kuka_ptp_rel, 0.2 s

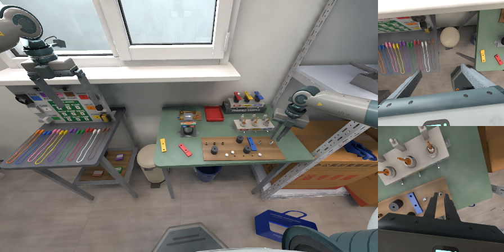R joints 91 76 -101 102 -92 81 -118, 518 -531 61, 0 0 -100, -59 -81 0, 22. L joints 109 53 -93 88 -79 103 -144, 626 394 292, 0 0 -100, 0 -100 0, 128. Torso joints 617. Base. Camera 136 -10 595, 70 -8 -71, -12 -99 0

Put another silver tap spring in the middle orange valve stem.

R: PTP_REL {A1 -0.85, A2 -0.23, A3 -0.32, A4 -0.34, A5 -0.39, A6 -1.08, A7 -0.04}
